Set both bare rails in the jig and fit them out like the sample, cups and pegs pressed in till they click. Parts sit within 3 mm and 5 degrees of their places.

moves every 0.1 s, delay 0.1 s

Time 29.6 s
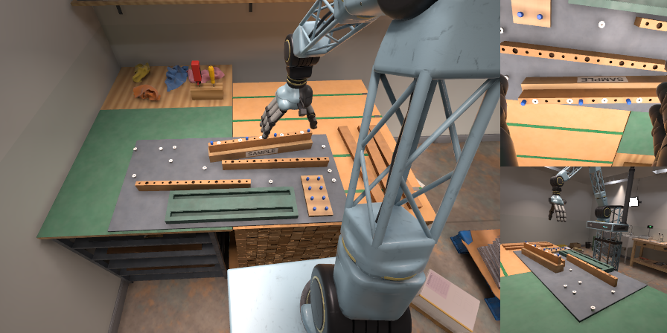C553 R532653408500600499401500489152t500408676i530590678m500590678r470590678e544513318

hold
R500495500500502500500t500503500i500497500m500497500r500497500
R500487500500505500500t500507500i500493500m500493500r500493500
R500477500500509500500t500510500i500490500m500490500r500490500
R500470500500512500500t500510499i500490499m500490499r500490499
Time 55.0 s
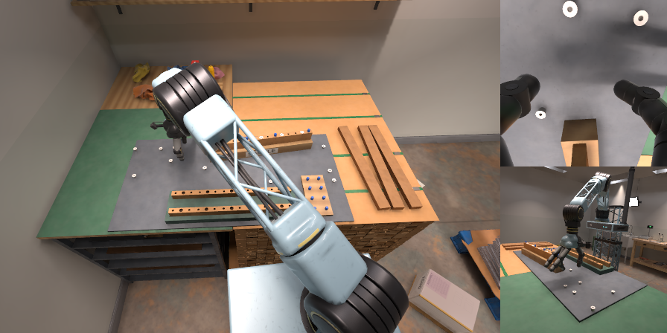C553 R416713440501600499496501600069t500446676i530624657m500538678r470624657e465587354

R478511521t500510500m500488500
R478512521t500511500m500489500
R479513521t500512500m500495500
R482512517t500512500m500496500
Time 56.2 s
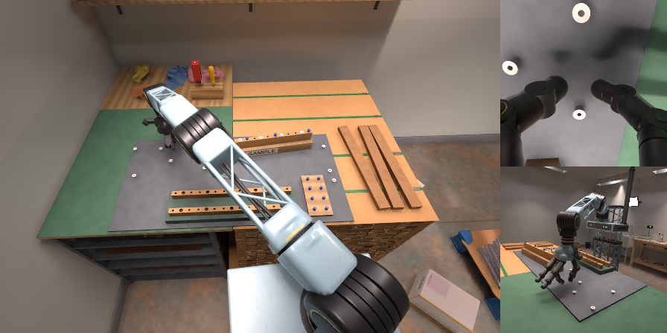C553 R403721452500600500496500600025t500473676i530620661m500521678r470624657e465617361

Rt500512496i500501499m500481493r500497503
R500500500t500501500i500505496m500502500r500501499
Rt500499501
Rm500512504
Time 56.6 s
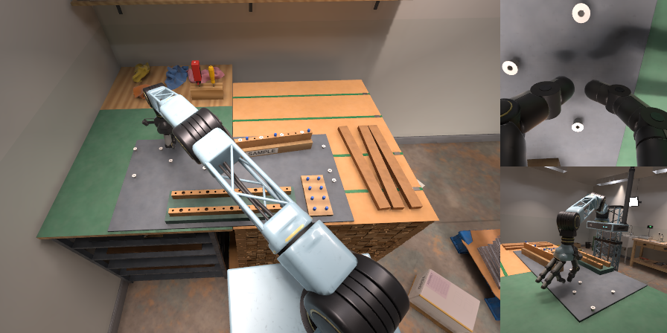C553 R403721452500600500496500600012t500478674i530623659m500514675r470623659e465617361

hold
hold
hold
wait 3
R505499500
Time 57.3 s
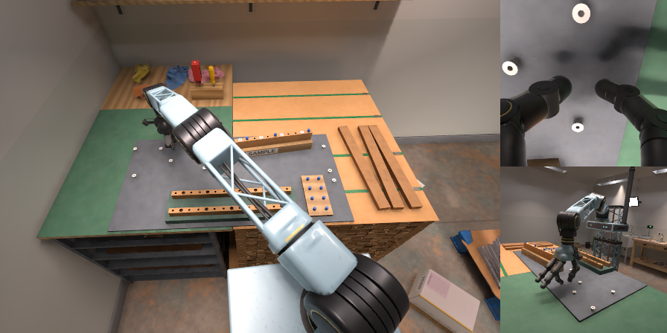C553 R403721452500600500496500600023t500475676i530625657m500522678r470625657e465617361

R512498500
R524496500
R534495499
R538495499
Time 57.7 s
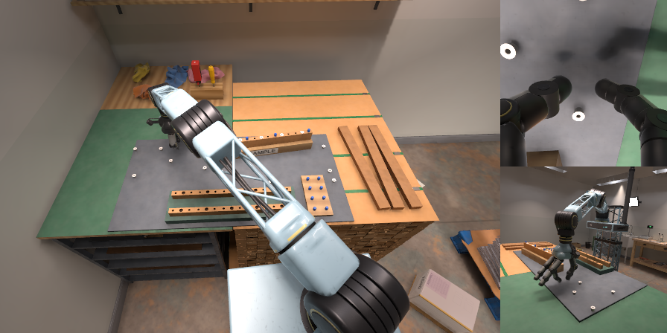C553 R412720452500600500496500600023t500475676i530625657m500522678r470625657e467606361

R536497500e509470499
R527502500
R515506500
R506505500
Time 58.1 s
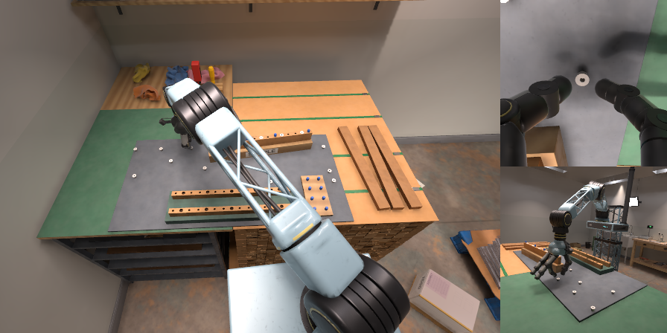C553 R424721452500600500496500600023t500475676i530625657m500522678r470625657e470598361

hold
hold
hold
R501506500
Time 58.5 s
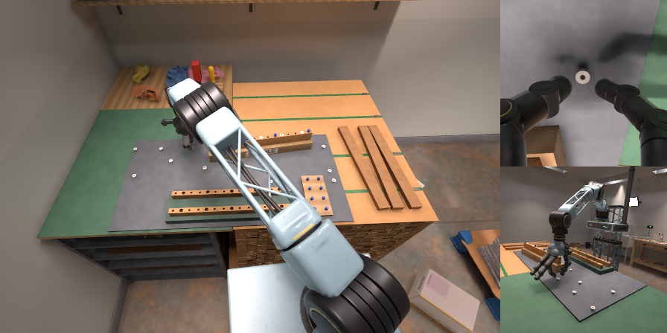C553 R424721452500600500496500600023t500475676i530625657m500522678r470625657e470598361

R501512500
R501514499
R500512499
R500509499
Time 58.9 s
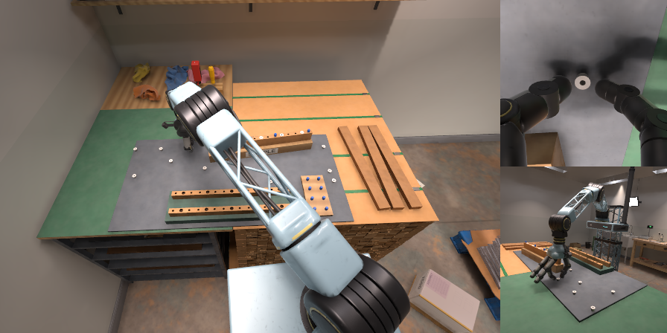C553 R424726452500600499496501600023t500475676i530625657m500522678r470625657e470601362

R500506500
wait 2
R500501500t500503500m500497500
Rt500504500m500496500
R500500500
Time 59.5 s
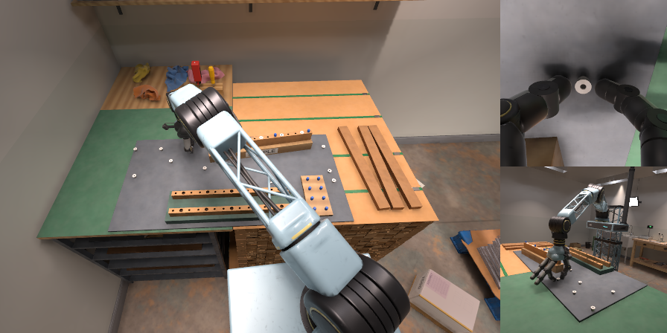C553 R424727452500600499496501600022t500476676i530625657m500521678r470625657e469602362

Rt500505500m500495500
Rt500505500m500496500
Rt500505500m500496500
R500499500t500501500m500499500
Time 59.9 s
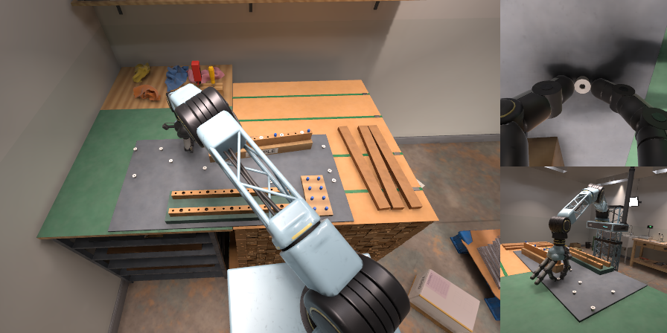C553 R424727452500600499496501600015t500479676i530625657m500517678r470625657e469602362

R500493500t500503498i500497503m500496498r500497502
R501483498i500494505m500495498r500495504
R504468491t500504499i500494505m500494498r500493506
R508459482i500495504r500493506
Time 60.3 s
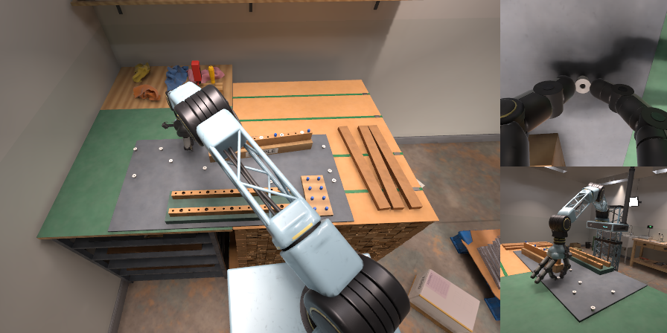C553 R425723451500600500496500600013t500479675i530621660m500516678r470621660e470595360

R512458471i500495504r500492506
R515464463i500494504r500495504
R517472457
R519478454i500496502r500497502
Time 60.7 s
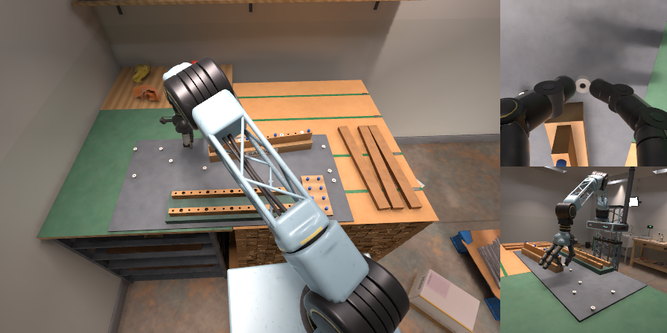C553 R431706436499600500496500600013t500480676i530613666m500516678r470614666e472571350

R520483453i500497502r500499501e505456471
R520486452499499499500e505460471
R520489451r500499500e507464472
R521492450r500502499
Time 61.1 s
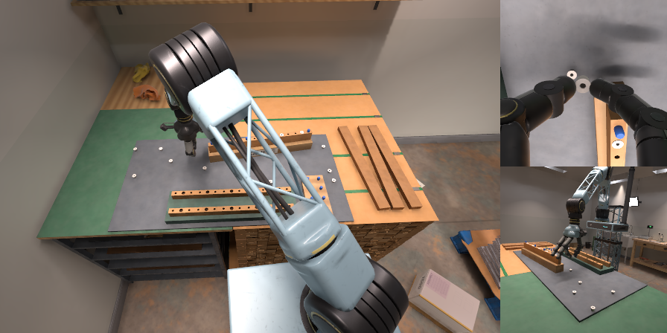C553 R438700419499600500495499600013t500480676i530611668m500516678r470613667e475553338

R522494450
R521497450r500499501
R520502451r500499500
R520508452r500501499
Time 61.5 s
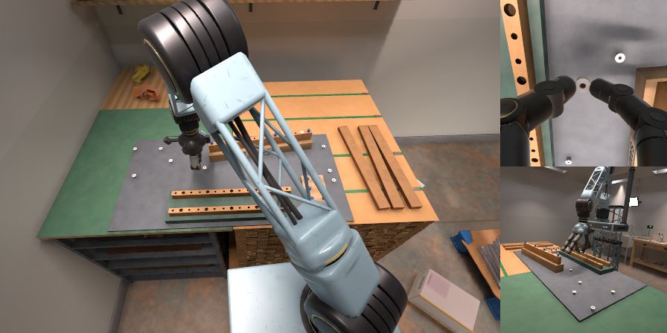C553 R448698395499600500495500600013t500480676i530610668m500516678r470612667e479540328

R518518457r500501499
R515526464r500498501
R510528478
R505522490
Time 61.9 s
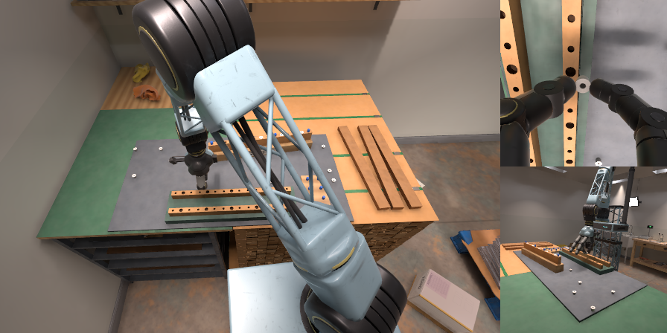C553 R453706381500600500495500600013t500480676i530610668m500516678r470612667e479539327

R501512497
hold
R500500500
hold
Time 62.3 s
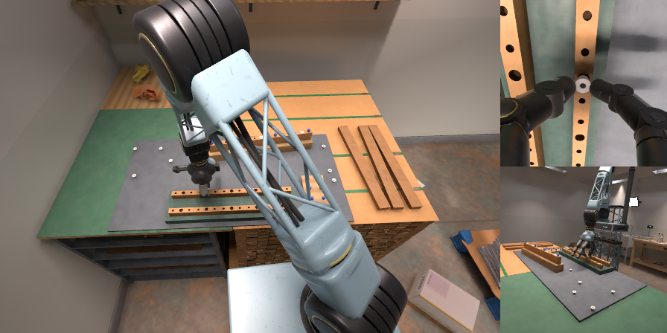C553 R454711380500600500495500600013t500480676i530610668m500516678r470611668e478541328

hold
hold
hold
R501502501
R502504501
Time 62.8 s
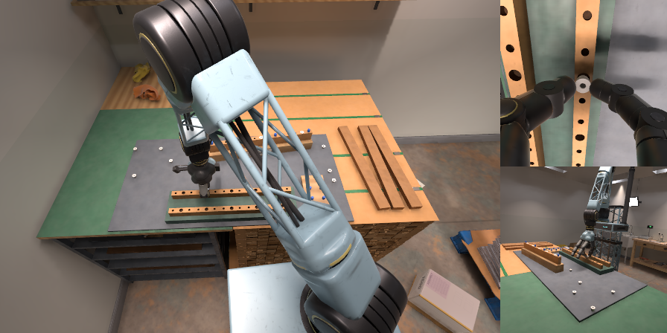C553 R454711380500600500495500600013t500480676i530610668m500516678r470611668e478541329

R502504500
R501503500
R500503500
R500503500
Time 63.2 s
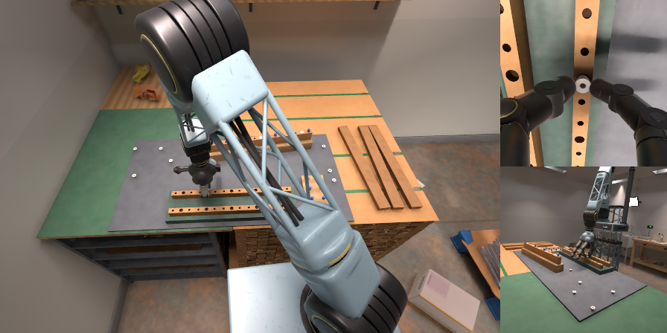C553 R454712380500600499495501600013t500480676i530610668m500516678r470611668e478542330

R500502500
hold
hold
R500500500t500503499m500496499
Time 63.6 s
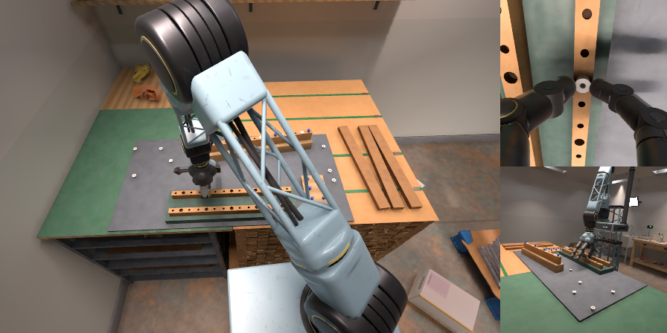C553 R454713380500600499495501600013t500480676i530610668m500516678r470611668e478543330

R500501500t500501500m500499500
Rt500499500m500501500
R500501500
R500501500t500499500
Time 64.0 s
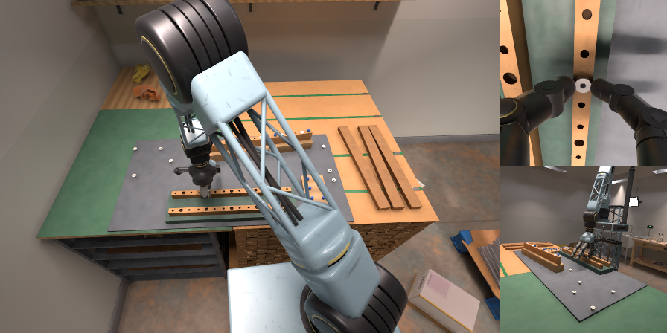C553 R454714380500600499495501600016t500479676i530610668m500518678r470611668e478543330

Rt500498500m500501500
R500495502t500496500m500503500
R500489505t500496500m500505500
R499489511i500506496r500506496
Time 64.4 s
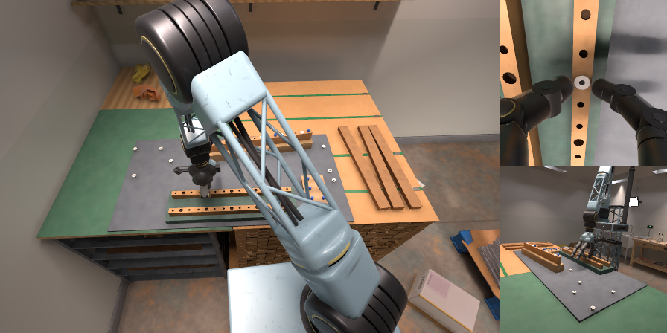C553 R454711381500600500495500600022t500475676i530610668m500521678r470611668e478542330

R499494516i500510493r500510493
R499501515500500500500i500511492r500511492
R500504510t500500499i500508493r500508494
R500507503i500505495r500505496
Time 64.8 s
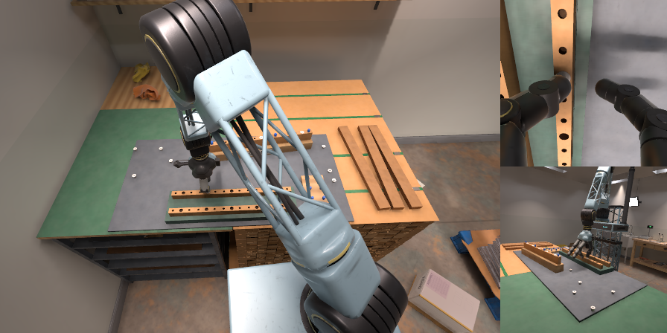C553 R454711386500600500495500600025t500474676i530621660m500523678r470622659e479543331

R500508500
R500509500i500503498
R500511500t500500501r500501499
hold
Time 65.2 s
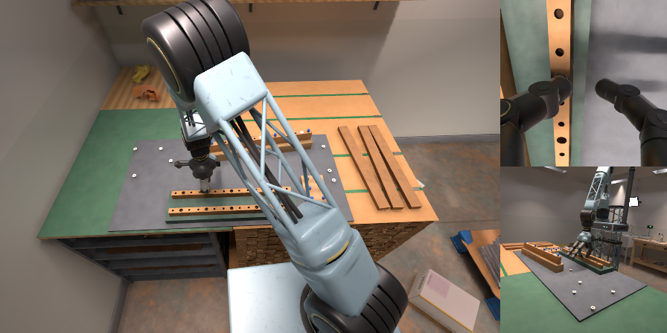C553 R453713387500600499495501600023t500476674i530626656m500523678r470624658e478545333

R500510501t500499502
hold
Rt500498503
R500509501
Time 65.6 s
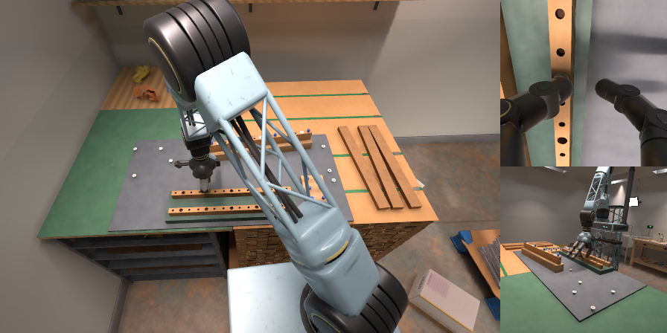C553 R453713387500600498495502600023t500476675i530625657m500523678r470625657e478545334

R500504501
R500498501t500497503
R498492502
R494486504
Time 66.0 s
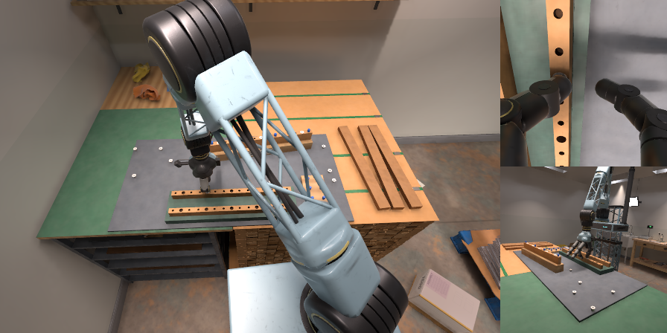C553 R454711387500600499495501600026t500474677i530625657m500523678r470625657e479544332

R483485515t500501499
R470488526e485510498
R463497532
R461504533t500501499
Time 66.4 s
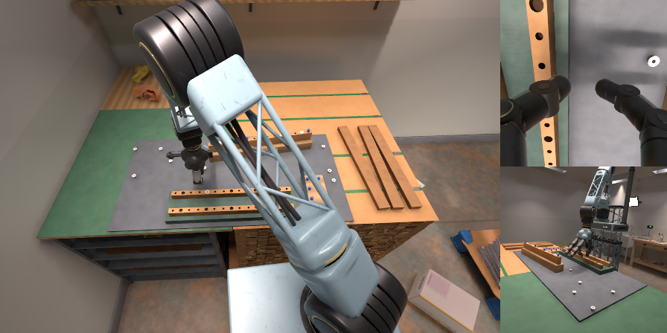C553 R441707398500600499495501600024t500475677i530625657m500523678r470625657e474547332

R462508534
R462510534
R461512533
R461513532
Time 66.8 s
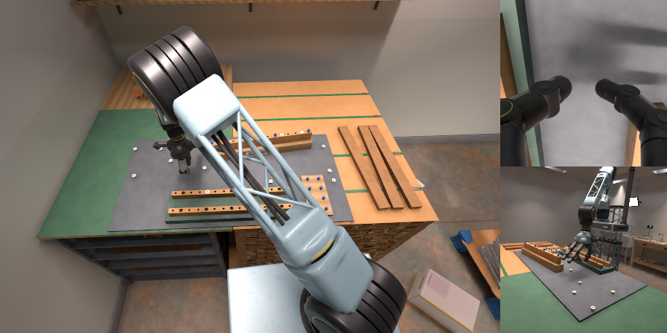C553 R426710410501600499495501600024t500475676i530625657m500523678r470625657e466561338

R462514533
R463514533
R464515533
R467516530
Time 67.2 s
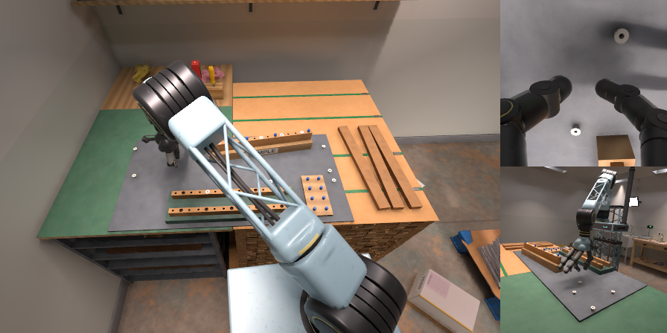C553 R410716424501600499495501600024t500475676i530625657m500523678r470625657e460580345

R475515522
R485512514
R493506506
hold
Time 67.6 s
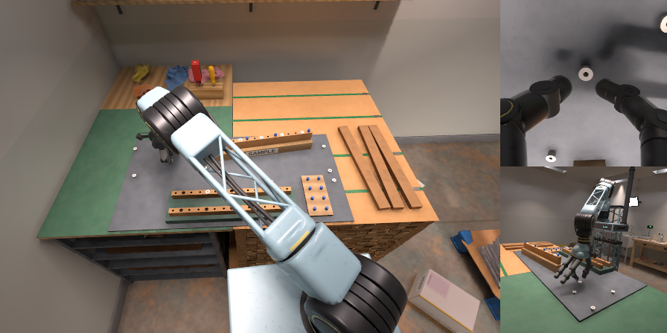C553 R403721431501600499495501600024t500475676i530625657m500523678r470625657e457593349

R500500500
hold
hold
hold
R500506500
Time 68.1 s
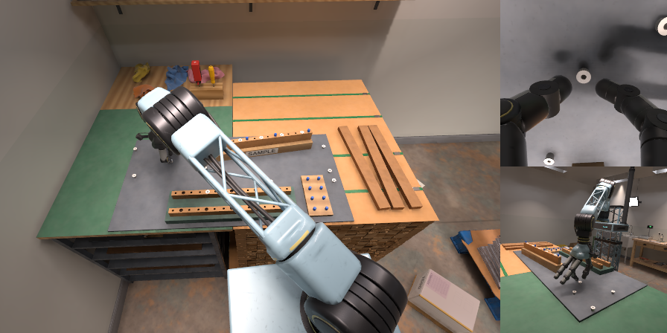C553 R403721431500600500495500600024t500475676i530625657m500523678r470625657e457592349

R500512501500501500500
R500514501
R500511501t500502500m500498500
R501507500t500506500m500494500
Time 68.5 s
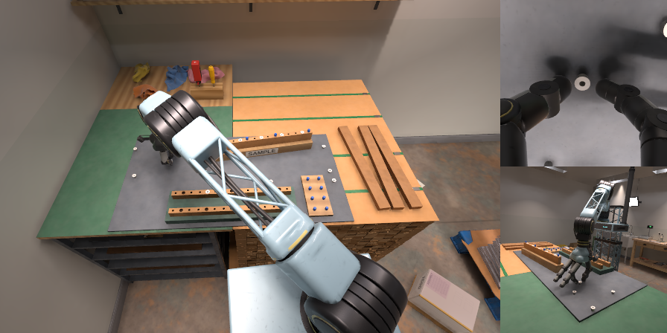C553 R403726431500600500496500600024t500476676i530625657m500523678r470625657e457596350

R501504500
Rt500506500m500494500
Rt500506500m500494500
Rt500502499m500497499
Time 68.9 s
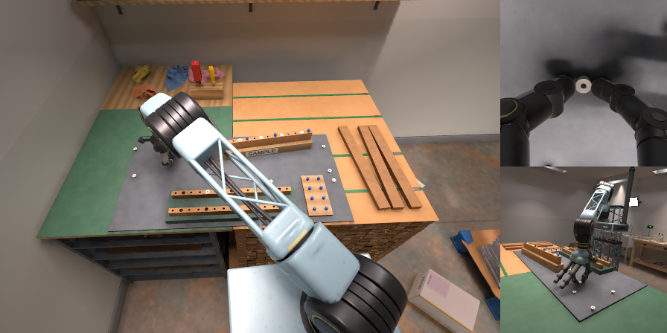C553 R403727431500600500496500600014t500480677i530625657m500517679r470625657e457597350

Rt500503498i500497503m500495497r500497503
R500501500t500503498i500495504r500495505
R502494499t500506498i500494505m500493498r500494505
R504485495i500495504m500494499r500495504
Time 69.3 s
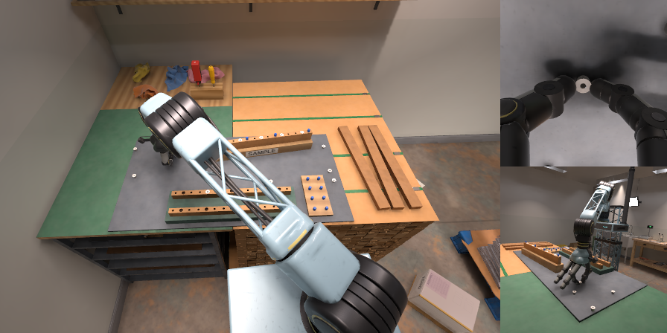C553 R403725431500600500496500600013t500481676i530620661m500517678r470618663e457596349

R512477484i500494505
R520474472
R526477463
R529482460t500504499i500499500r500503498e507451477
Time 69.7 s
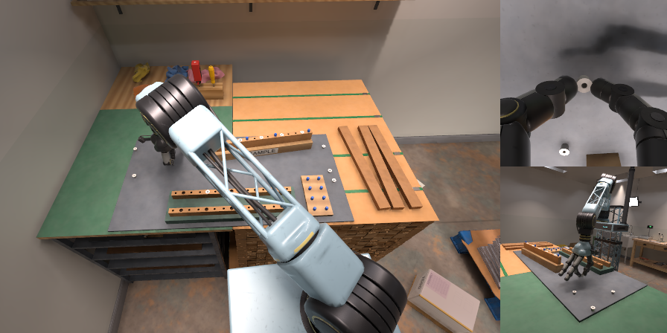C553 R410717421499600500496500600012t500482676i530615665m500517679r470614666e459578343

R531486460e508456477
R531488459i500500499m500493497e510460479
R531490458i500497502r500501499e511464480
R531491458e511467481
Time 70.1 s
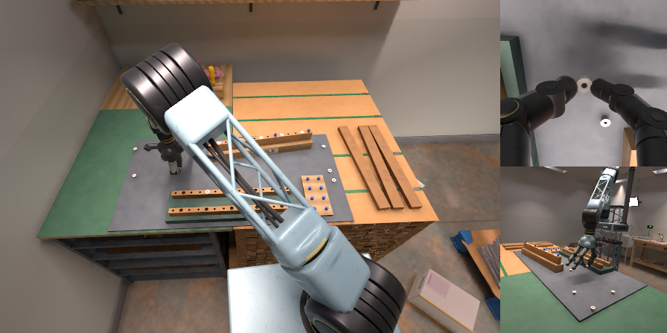C553 R423712404499600501496499600012t500481676i530613665m500517679r470616664e464560334

R531492459e512469481
R531493458t500504499m500493498r500498501
R531493458
R531494458r500497502
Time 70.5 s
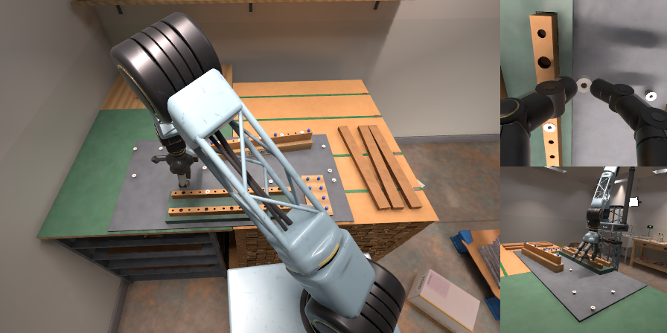C553 R437708384499600501496499600012t500481676i530611668m500517679r470614665e470546326

R531495459r500496503
R531497459
R531499459
R529502461
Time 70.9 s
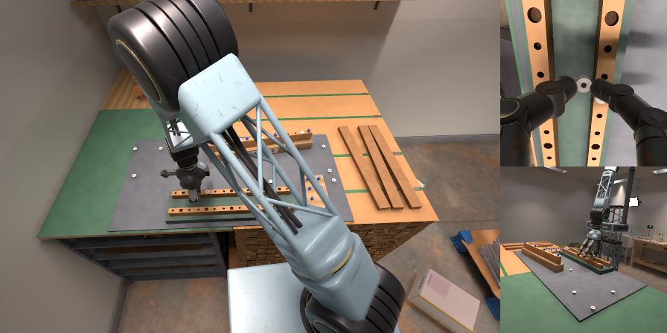C553 R449708368499600500496500600012t500481676i530611668m500517679r470611668e476537320

R521507472
R512510484
R505507493
hold
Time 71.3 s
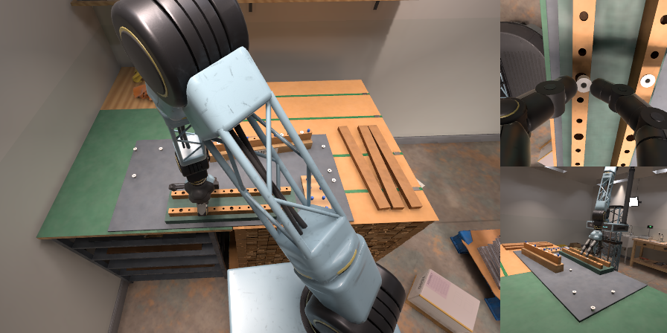C553 R455710360500600500496500600012t500481676i530611668m500517679r470611668e478535319

hold
hold
hold
hold
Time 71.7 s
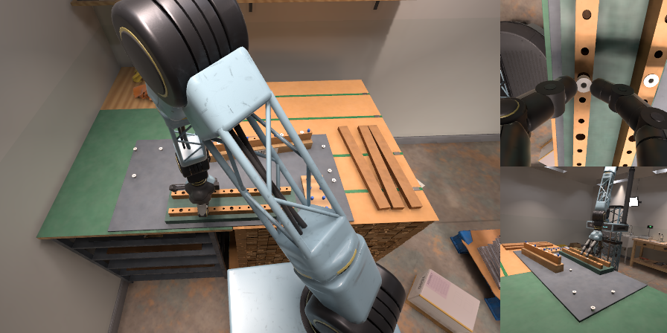C553 R455710360500600500496500600012t500481676i530611668m500517679r470611668e478535319

hold
R501502500
R502504500
R502505500
R501504500
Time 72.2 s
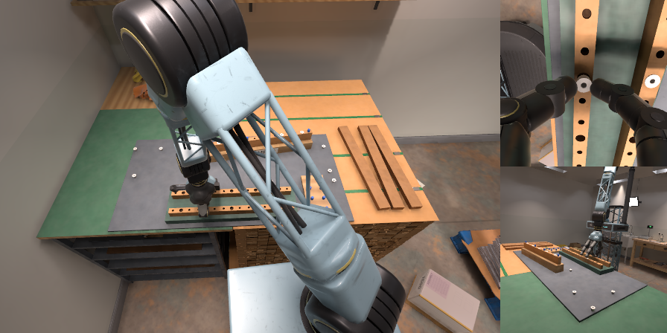C553 R456712360500600500496500600012t500481676i530611668m500517679r470611668e477536320

R500504500
R500503500
hold
hold
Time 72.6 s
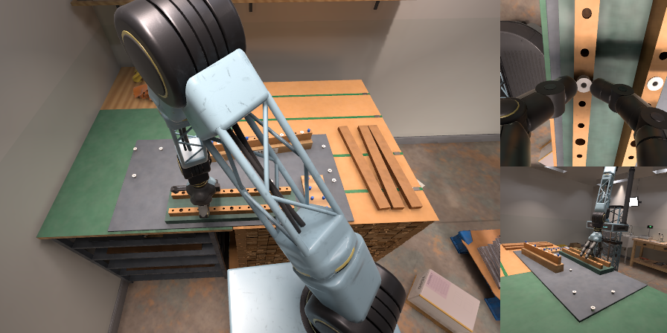C553 R456713360500600500496500600012t500481676i530611668m500517679r470611668e477537321

hold
R500500500t500502500m500496499
R500501499t500499500m500499500
Rm500501500
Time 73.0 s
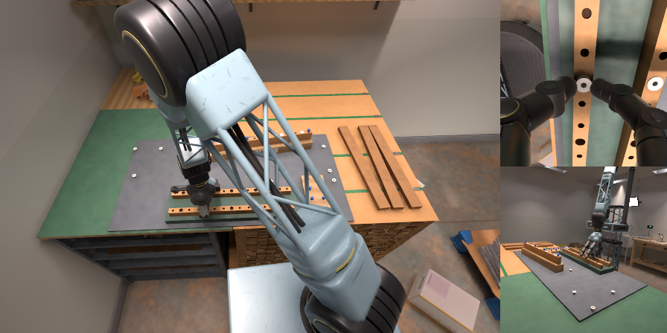C553 R455713359500600500496500600014t500480677i530611668m500517679r470611668e477537321

R500501499
R500501500t500499500m500501500
Rm500501500
R500495502t500495500i500501499m500505500r500501499
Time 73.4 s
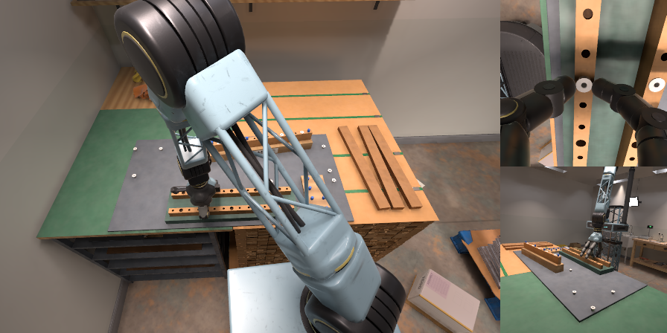C553 R455714359500600500496500600016t500479677i530611668m500519679r470611668e477538321

R500490505i500507495m500506499r500507495
R499490512t500496499i500510492m500504499r500510492
R499495517i500510492m500501499r500511492
R498500516i500508494r500508494
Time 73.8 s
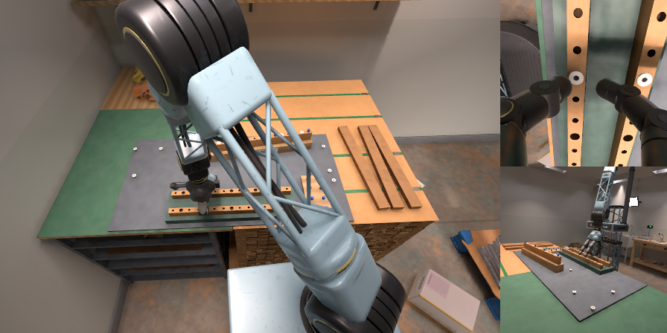C553 R455710364500600500496500600025t500475676i530619661m500523678r470619662e478536321

R499504509r500505496
R500506504i500502498r500502498
R500508501
R500509500i500501499
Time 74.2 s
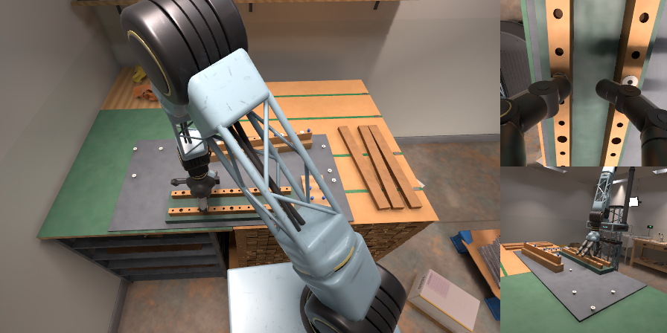C553 R455712366500600499496501600025t500475675i530621660m500523678r470622659e477538324

R500511500t500500501i500503497r500503497
R500510501i500503497r500504496
Ri500504496
Ri500503497
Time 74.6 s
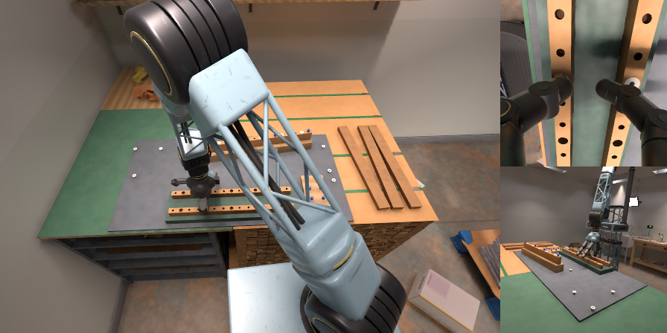C553 R454713367500600498496502600024t500476674i530620661m500523678r470622660e477539325

Rt500498502i500503497
R500509501t500498503i500503497
R500504501i500503497
R500498501i500503497
R497491502i500503497
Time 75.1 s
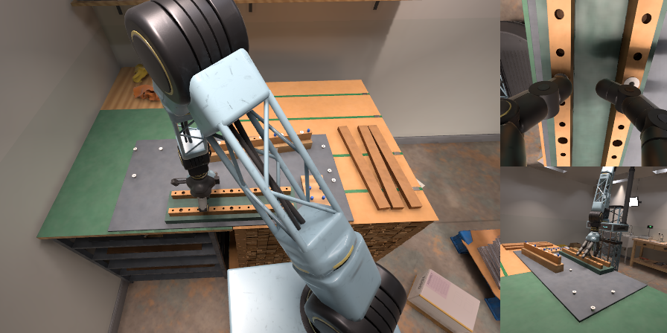C553 R455712366500600498496502600025t500475677i530618663m500523678r470622660e478538324

R491485504i500503497
R475483511t500501499i500504497
R460487519
R451495523
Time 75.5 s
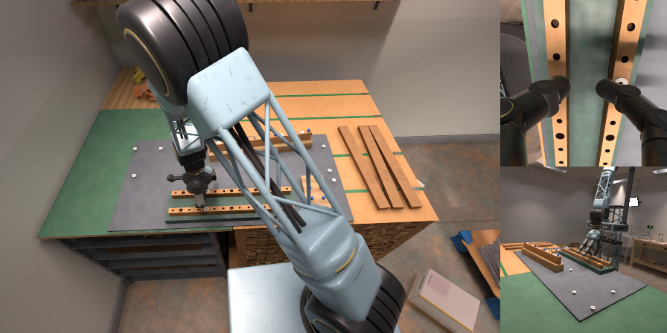C553 R447706370500600500496500600025t500474677i530617664m500523678r470622660e474538320

R449501524i500505496
R449505524i500505496e472526502
R449507524i500504496e472529504
R449509523e475531506
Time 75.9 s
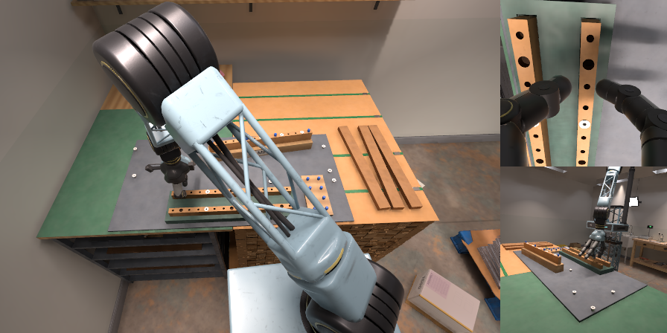C553 R426707380500600499496501600025t500475676i530623659m500523678r470622660e463549321

R450510523i500503497e477533508
R451509524i500503497e478534509
R451509524e478536509
R450510524
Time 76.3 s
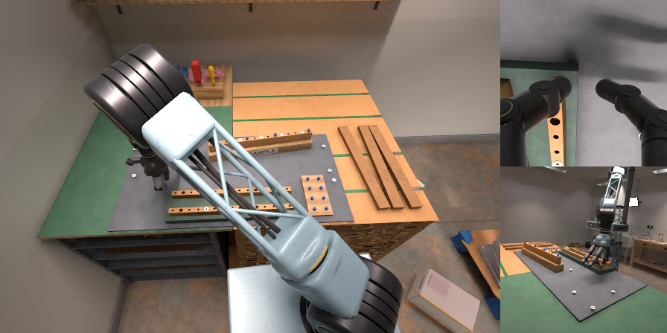C553 R402711391501600499496501600025t500475676i530621660m500523678r470622660e453564325

R450511524
R450511524i500503497
R451511523
R455511521
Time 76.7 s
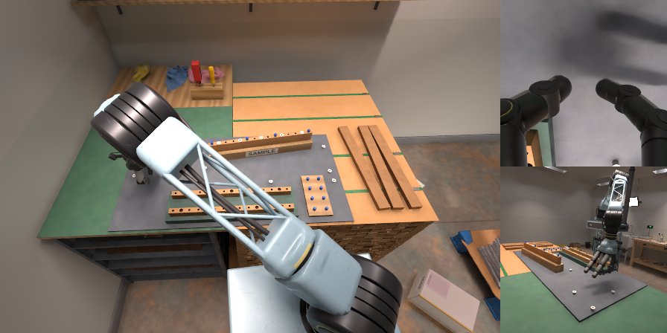C553 R381716402501600499496501600025t500475676i530620661m500523678r470622660e445584330

R460511520i500503497
R467511517
R476511513i500503497
R485509508i500506495
